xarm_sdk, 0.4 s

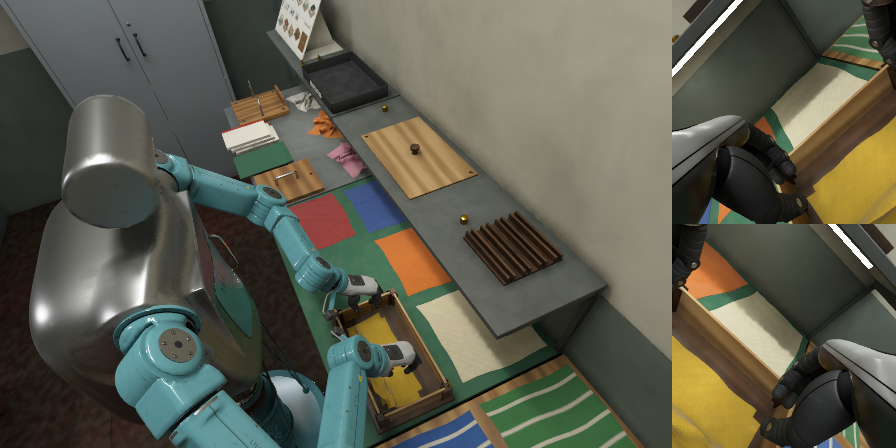R 412 -236 151, 0 0 -100, 100 0 0, 23, tips 15 28 125, 21 66 125, 4 66 126. L 413 -55 152, 1 0 -100, -100 1 -1, 23, tips 15 -28 125, 21 -65 125, 4 -66 125. Base. Camera 248 -571 1064, 16 66 -73, 93 -36 -12
right.set_servo_cartesian([412.0, -236.4, 151.2, 180.0, 0.1, 90.0])
right.set_gripper_position(202)
right.move_thumb(14.9, 27.8, 124.6)
right.move_index(21.4, 65.5, 124.9)
right.move_middle(3.8, 65.7, 125.8)
left.set_servo_cartesian([413.3, -54.7, 152.3, -179.6, -0.1, -90.3])
left.set_gripper_position(203)
left.move_thumb(15.3, -27.8, 124.8)
left.move_index(21.4, -65.5, 125.2)
left.move_middle(3.7, -66.0, 125.2)
base.move(0.0, 0.0, 0.0)

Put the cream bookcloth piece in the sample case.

right.set_servo_cartesian([431.6, -237.2, 147.6, 176.5, 0.1, 90.0])
right.set_gripper_position(255)
right.move_thumb(14.9, 22.8, 124.6)
right.move_index(21.4, 71.5, 125.9)
right.move_middle(3.8, 70.7, 125.8)
left.set_servo_cartesian([433.9, -56.3, 148.6, -176.2, 0.1, -90.3])
left.set_gripper_position(253)
left.move_thumb(15.3, -22.8, 123.8)
left.move_index(21.4, -70.5, 125.2)
left.move_middle(3.7, -71.0, 125.2)
base.move(0.1, 0.0, 0.0)
